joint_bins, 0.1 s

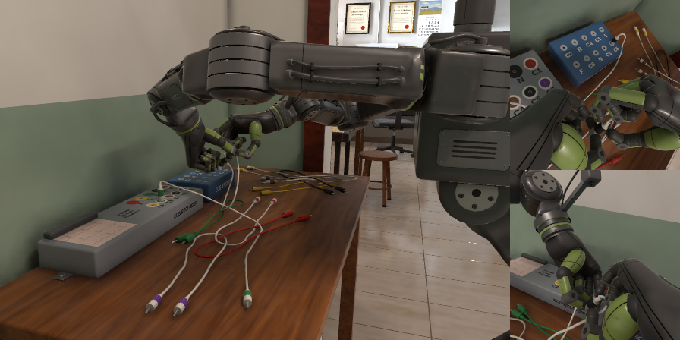R joints 62 40 -71 122 23 -55 89, 496 -2 141, 25 57 -79, 93 9 36, 11, tips 17 28 106, 18 65 107, 6 43 73, -10 40 66, -21 39 60. L joints 95 25 -105 71 138 -64 27, 485 5 127, -74 -43 -52, -68 46 57, 1, tips 17 -35 105, 19 -57 107, 7 -45 63, -10 -42 56, -22 -41 51. Torso joints 336. Base. Camera 133 888 333, 31 -92 -23, -95 -32 1

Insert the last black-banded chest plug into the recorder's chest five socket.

128 128 128 128 128 128 128 30 128 128 128 128 128 128 128 128 129 128 128 128 128 128 128 128 128 128 128 128 128 128 0 128 128 128 128 128 128 128 128 128 128 128 128 128 128 128 128 128 128 128
